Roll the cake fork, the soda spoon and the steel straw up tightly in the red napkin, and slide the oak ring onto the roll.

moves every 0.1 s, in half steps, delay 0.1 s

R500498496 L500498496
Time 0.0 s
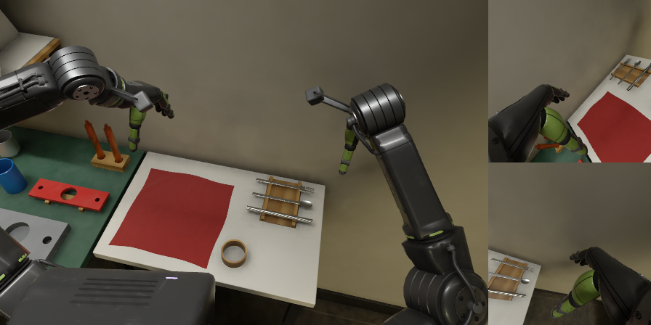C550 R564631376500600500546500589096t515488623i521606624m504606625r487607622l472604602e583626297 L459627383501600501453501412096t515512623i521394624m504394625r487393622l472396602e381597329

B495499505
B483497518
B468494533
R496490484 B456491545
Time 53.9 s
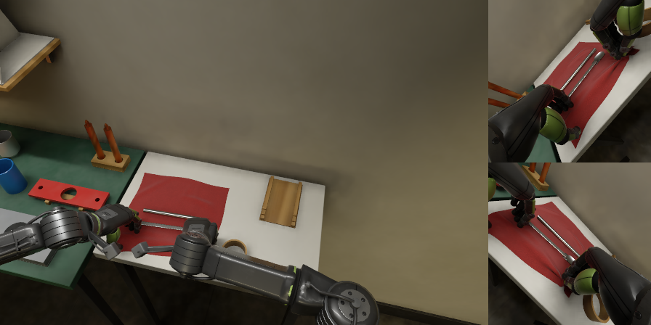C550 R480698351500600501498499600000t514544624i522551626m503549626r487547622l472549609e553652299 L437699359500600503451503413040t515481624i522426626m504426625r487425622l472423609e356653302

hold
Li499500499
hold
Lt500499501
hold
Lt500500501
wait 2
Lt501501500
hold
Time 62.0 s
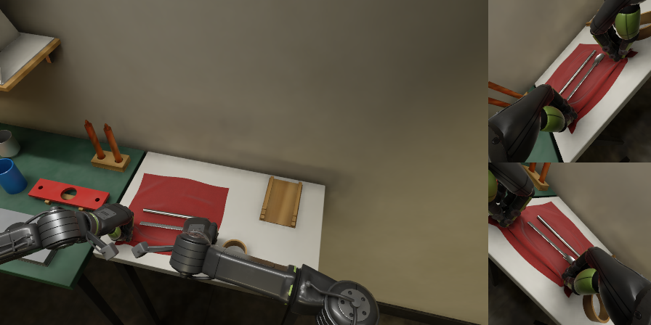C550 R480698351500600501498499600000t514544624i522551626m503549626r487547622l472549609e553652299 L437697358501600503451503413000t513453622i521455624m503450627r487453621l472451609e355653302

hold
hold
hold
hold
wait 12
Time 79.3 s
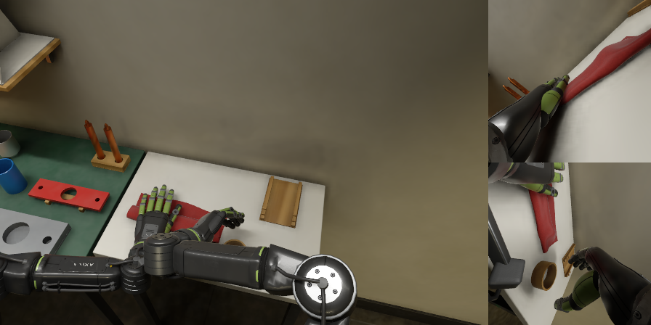C550 R503685349571571501498500600078t515500625i521593626m504593625r487594621l472595607e540629301 L455712375494586551490550414029t555396574i527357597m504346601r483355597l460377585e380672319

Lt502502502
hold
hold
hold
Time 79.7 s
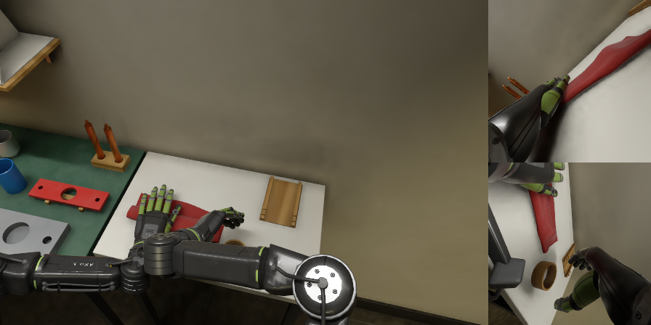C550 R503685349571571501498500600078t515500625i521593626m504593625r487594621l472595607e540629301 L455712375494586551490550414029t555396575i527357597m504346601r483355597l460377585e380672319

hold
Lt503502501
hold
hold
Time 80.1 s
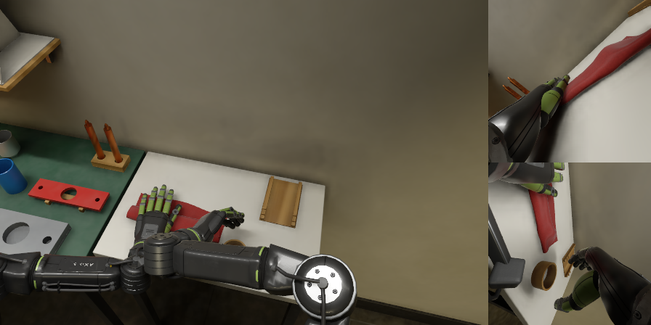C550 R503685349571571501498500600078t515500625i521593626m504593625r487594621l472595607e540629301 L455712375494586551490550414029t555396574i527357597m504346601r483355597l460377585e380672319

hold
Lt501502502
L500508496
Lt502502502
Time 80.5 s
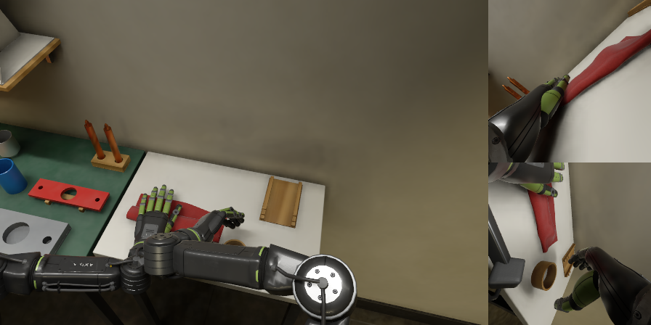C550 R503685349571571501498500600078t515500625i521593626m504593625r487594621l472595607e540629300 L455712375494586551490550414029t555396574i527357597m504346601r483355597l460377585e380672319

Lt504503502
Lt503502502
Lt504503502
Lt502502503
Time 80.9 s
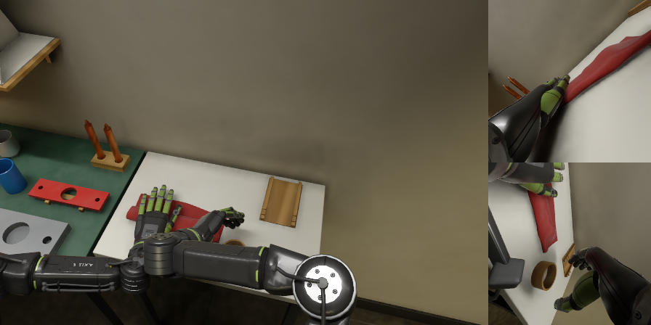C550 R503685349571571501498500600078t515500625i521593626m504593625r487594621l472595607e540629301 L455712375494586551491550414030t556396574i527357597m504346601r483355597l460377585e380672319

hold
hold
hold
hold
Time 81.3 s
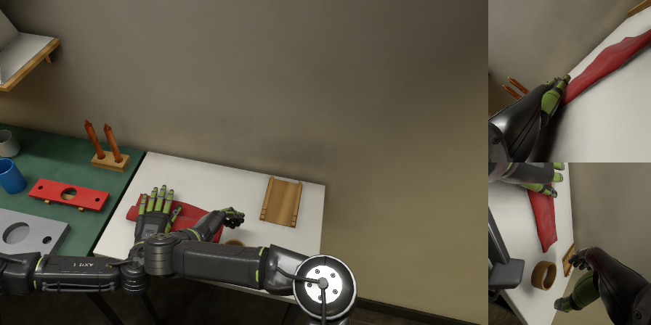C550 R503685349571571501498500600078t515500625i521593626m504593625r487594621l472595607e540629300 L456712375494586551490550414030t556396575i527357597m504346601r483355597l460377585e380672319

hold
hold
Lt502502502
hold
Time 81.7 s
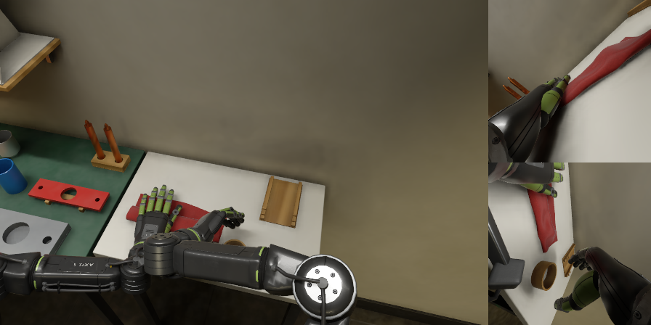C550 R503685349571571501498500600078t515500625i521593626m504593625r487594621l472595607e540629301 L456712375494586551490550414030t556396575i527357597m504346601r483355597l460377585e380672319

Lt502502501
hold
Lt501502502
Lt501501502
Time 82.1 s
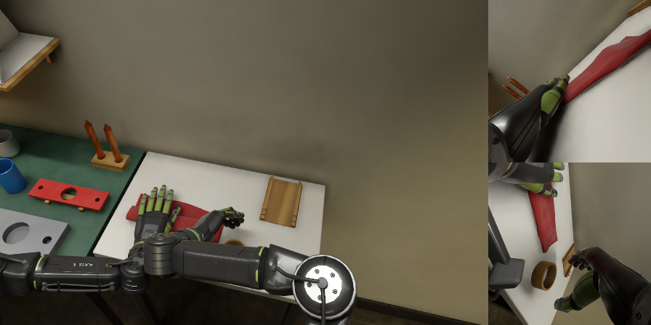C550 R503685349571571501498500600078t515500625i521593626m504593625r487594621l472595607e540629301 L455712375494586551491550414029t555396574i527357597m504346601r483355597l460377585e380672319

Lt502502502
hold
hold
Lt502502502
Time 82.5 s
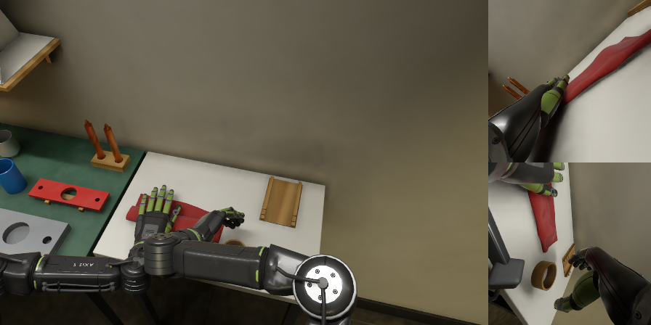C550 R503685349571571501498500600078t515500625i521593626m504593625r487594621l472595607e540629301 L455712375494586551491550414029t554396574i527357597m504346601r483355597l460377585e380672319

Lt503502502
hold
hold
hold
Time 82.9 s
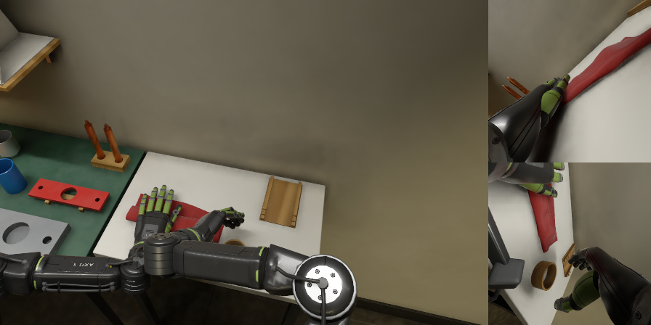C550 R503685349571571501498500600078t515500625i521593626m504593625r487594621l472595607e540629300 L456712375494586551490550414029t556396574i527357597m504346601r483355597l460377585e380672319

hold
Lt501502503
hold
hold
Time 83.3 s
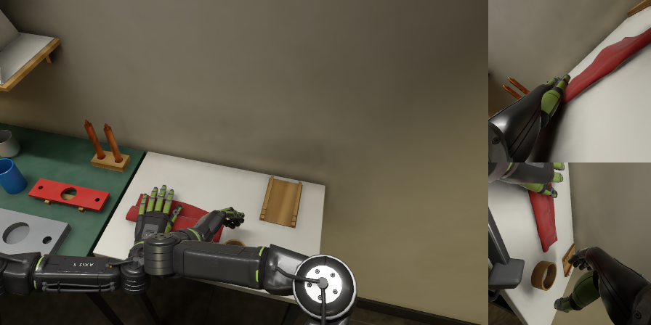C550 R503685349571571501499500600078t515500625i521593626m504593625r487594621l472595607e540629300 L456712375494586551490550414029t556396574i527357597m504346601r483355597l460377585e380672319

hold
Lt502502502
hold
hold
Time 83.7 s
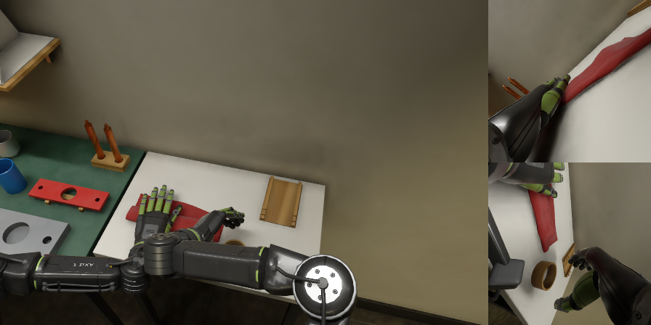C550 R503685349571571501498500600078t515500625i521593626m504593625r487594621l472595607e540629301 L456712375494586551490550414030t557396574i527357597m504346601r483355597l460377585e380672319

hold
hold
hold
hold
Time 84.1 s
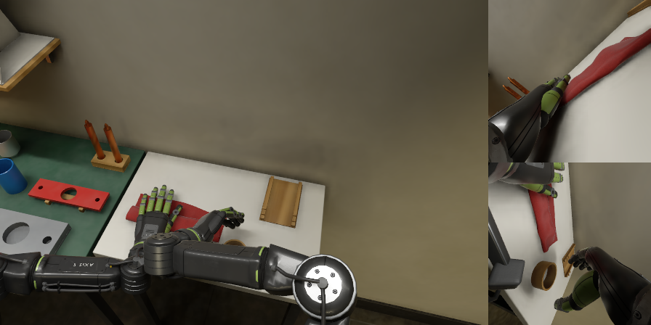C550 R503685349571571501498500600078t515500625i521593626m504593625r487594621l472595607e540629301 L456712375494586551490550414030t557396574i527357597m504346601r483355597l460377585e380672319

Lt501502503
hold
L500508502
L502506510t502503503
L504504520t502502502
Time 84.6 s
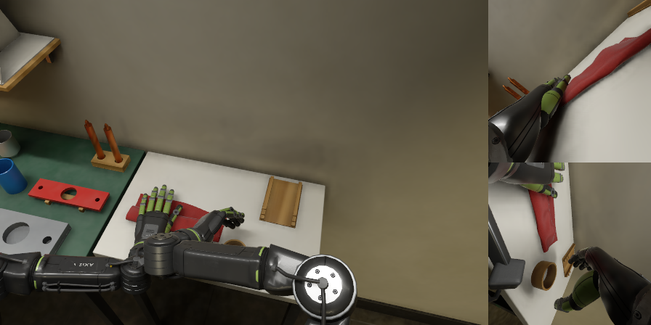C550 R503685349571571501498500600078t515500625i521593626m504593625r487594621l472595607e540629301 L456712375494586551490550414030t557397575i527357597m504346601r483355597l460377585e380672319

L508504532t501502502
L512504540t500501501e518494512
L512504542e522492514
L512502542
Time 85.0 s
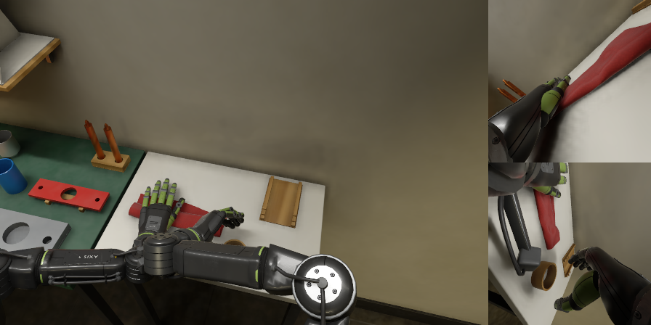C550 R503685349571571501498500600078t515500625i521593626m504593625r487594621l472595607e540629301 L457712382493586551490550414030t555397576i527357597m504346601r483355597l460377585e383671320

L510502542t501500500
L510504544t501500499
L512506544
L512506544t501500499
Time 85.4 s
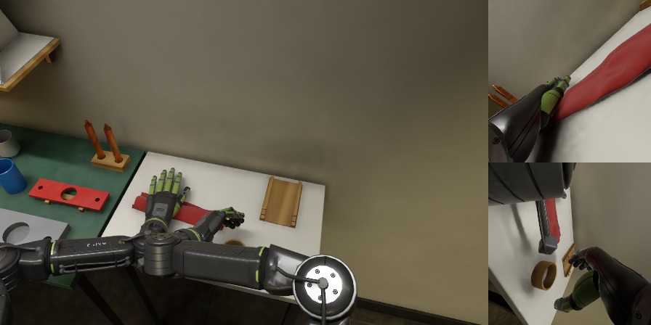C550 R503685349571571501498500600078t515500625i521593626m504593625r487594621l472595607e540629300 L460712391493586550490550414030t556397576i527357597m504346601r483355597l460377585e387670323

L510504544t501500499
L510500540e526494512
L510492536t501499499
L508472522
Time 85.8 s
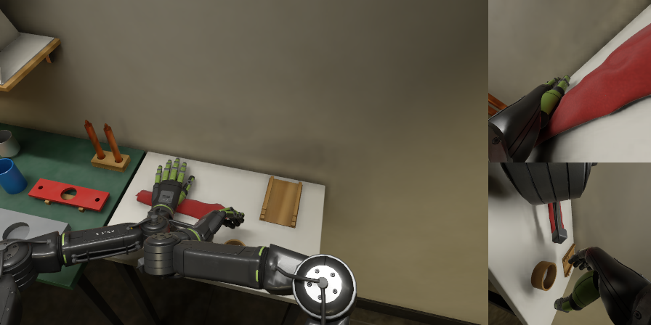C550 R503685349571571501498500600078t515500625i521593626m504593625r487594621l472595607e540629300 L462712401493586550490549413030t556397575i527357597m504346601r483355597l460377585e392669325

L502444500
L502428478498502500500t499500500
L512430464488506500500e488460504
L526442460480510500500e500458508
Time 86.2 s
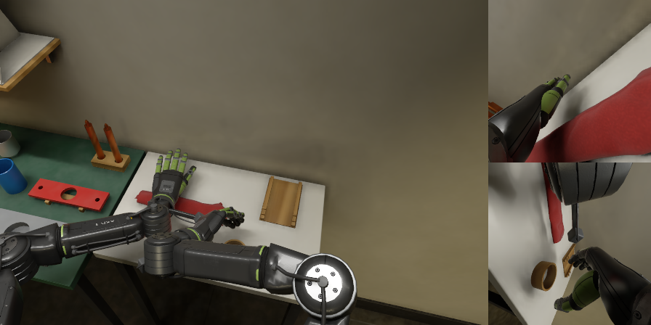C550 R503685349571571501498500600078t515500625i521593626m504593625r487594621l472595607e540629300 L463702402493587549489549413029t556396574i527357597m504346601r483355597l460377585e392665326

R502500498 L538454462472514500500e510462510
L546464464468516498500e522470512
L550464466466516498500e526466512
L548468464466516498500
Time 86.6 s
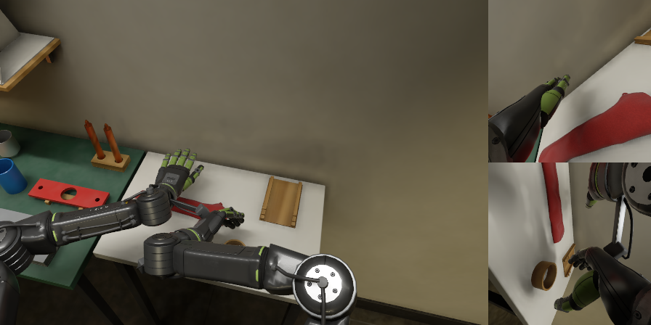C550 R503685349571571501498500600078t515500625i521593626m504593625r487594621l472595607e540629300 L470692393497595532480531407029t556396574i527357597m504346601r483355597l460377585e393657328

L548466464466516498500
L544470468470516498500
L534476476478512498500
L520484484486508500500
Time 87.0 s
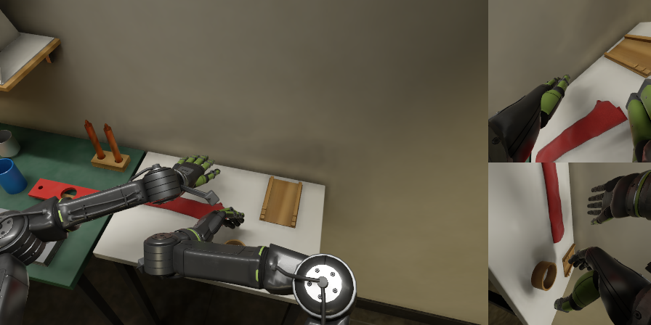C550 R503685349571571501498500600078t515500625i521593626m504593625r487594621l472595607e540629301 L480686385500600508469507405030t556396574i527357597m504346601r483355597l460377585e400651330

L508492492
hold
hold
Lt502501501i500501501m500500501
Lt517516510i498508509m500506506r500501502
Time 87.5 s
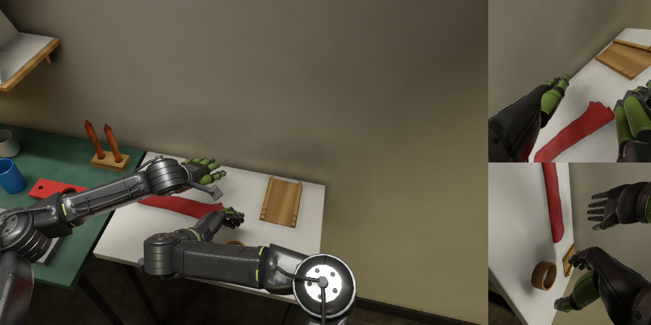C550 R503685349571571501498500600078t515500625i521593626m504593625r487594621l472595607e540629300 L483685383500600502465501406030t556396574i527357597m504346601r483355597l460377585e403650331

Lt522544528i496520518m500520516r501509510l502503504
Lt503573543i495528522m500531520r503518515l504506507
L502496498t461589541i496527517m500536515r504532520l508511512
Lt444570524i498517509m500527508r503521512l509512511
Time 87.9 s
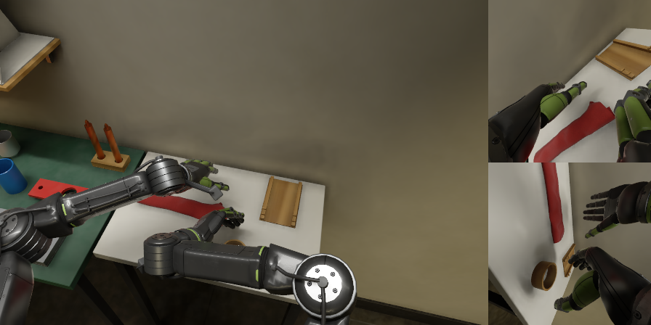C550 R503685349571571501498500600078t515500625i521593626m504593625r487594621l472595607e540629300 L483685383500600502465502406051t577437601i523376615m504366617r484365607l462380589e403650331

Lt453542505i499509504r502516507l506509508
Lt477521497m500505501r501509503l503504504
Lt490509497m500502500l502505503
R502502498 L502502496t496490500i500511501m500512500r500513501l502511507
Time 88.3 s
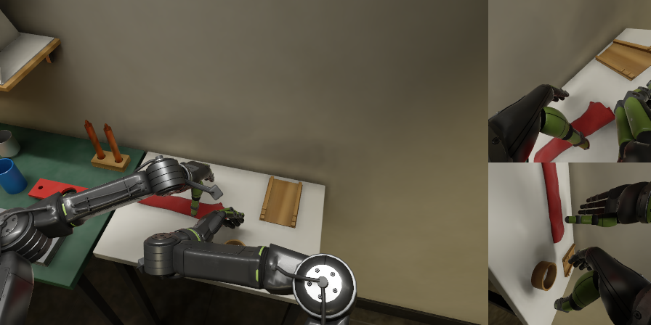C550 R503685349571571501498500600078t515500625i521593626m504593625r487594621l472595607e540629300 L483685383500600502465502406096t519508624i521393624m504393625r487390620l470392599e403650331

R502510498500498500500 L500510492500498500500i500512501m500513500r500513501l501510506
R504522498500496500500 L500522490500496500500t499487501i500514500m500512500r500512500l501510505
R504536498502494500500 L500534488500494500500i500512500m500512500r500512500l501510504
R504542498 L502540488i500513500m500512500r500512500l500511502
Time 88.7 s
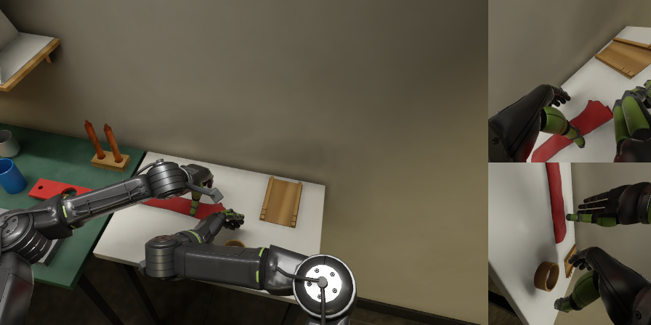C550 R503688349571571502497501600078t515500625i521593626m504593625r487594621l472595607e540631301 L483687382500600502467502406077t515498626i521407625m504406625r487405622l472405607e402651331

R502542496500498500500 L500540492500498500500t500498498i500513500m500512500r500512500l500511501
R500534496 L500534496t500492499i500512500m500512500r500512500l500511500
R502522498 L500524498t500490500i500512500m500512500r500512500l500511500
R502512498 L502514498t500489500i500512500m500512500r500512500l500511500
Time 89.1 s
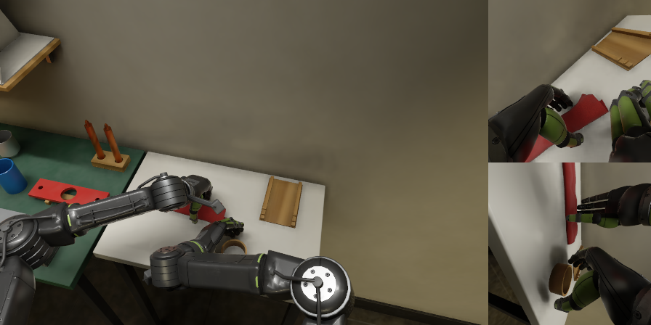C550 R503697349571571503495500600078t515500625i521593626m504593625r487594621l472595607e540636302 L482697381501600501469502405052t515491624i521425625m504423625r487423622l473421609e402657330

Lt500489500i500507500m500512500r500512500l500511500
Lt500489500i500505500m500505500r500505500l500504500
Lt500489500i500503500m500504500r500504500l500504500
Lt500498500i500501500r500505500l500505500
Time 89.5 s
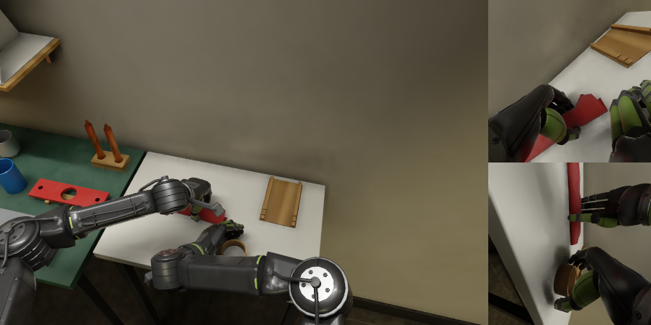C550 R503699349571571504495500600078t515500625i521593626m504593625r487594621l472595607e540636302 L483698381501600501469501405029t515479625i521435625m504435626r487434622l472432609e402657330

Lt501495499i500505499m500505499r500508500l500508500
Lt501495498i500506499m500505499r500508500l500508500
hold
Rt500508500i500493500m500492500r500491500l501493502
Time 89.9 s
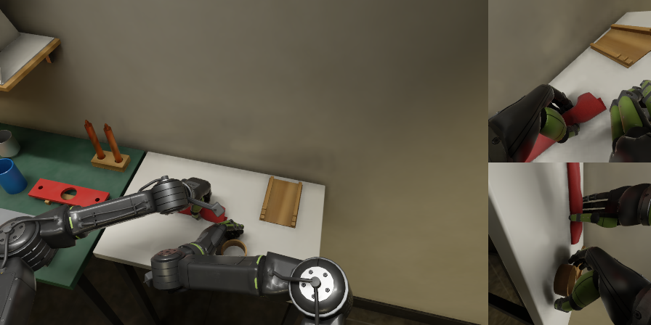C550 R503699349571571504495500600078t515500625i521593626m504593625r487594621l472595607e540636302 L483698381501600501469501405019t515474624i521440625m504440625r487442622l472441610e402657330

Rt500511500i500489500m500488500r500487500l501489502 Lt500497500m500501500
Rt500511500i500489500m500488500r500488500l500492501
Rt500503500i500496500m500495500r500495500l500495500 Lt500496500i500502500m500501500r500502499l500501500
Rm499500500r500497500l500496500 Lm500502500r500503499l500502500
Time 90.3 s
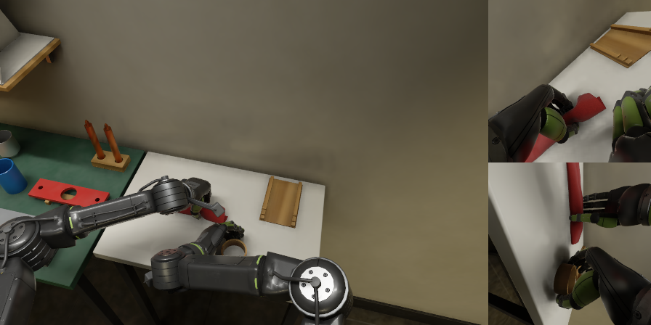C550 R503699349571571504495500600060t515509625i521584626m504583625r487582621l473585609e540636302 L483698381501600501469502405018t515474624i521440625m504441625r487443622l472442609e402657330

Rt501519498i500492499m500496499 Lt500495499i500503499
Rt502535493i500484498m500492498 Lt500496499i500503499m500502500r500503500l500502500
Rt503543489i499478496m501488497 Lt500497500i500502500
Rt503539490 Lt500498500
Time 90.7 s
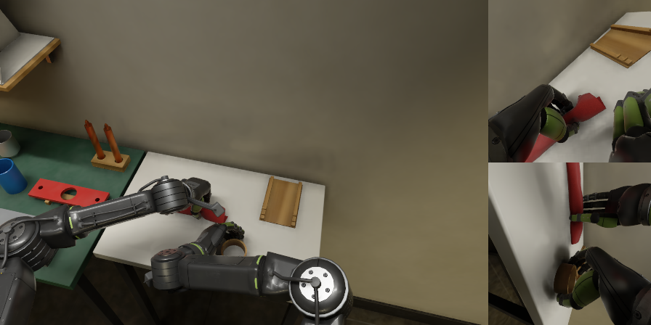C550 R503699349571571504495500600057t515511624i521583625m504583625r487579621l473581609e540636302 L483698381501600501469501405016t515473624i521441625m504443625r487445622l472444610e402657330

Ri499475496m500484497r500496500l500496500 Lr501502499
Rt503534492i500478497m500485497 Lr501503499l501501500
Rt502528494i500481497m500488498
Rt501523496i500485498m500490498
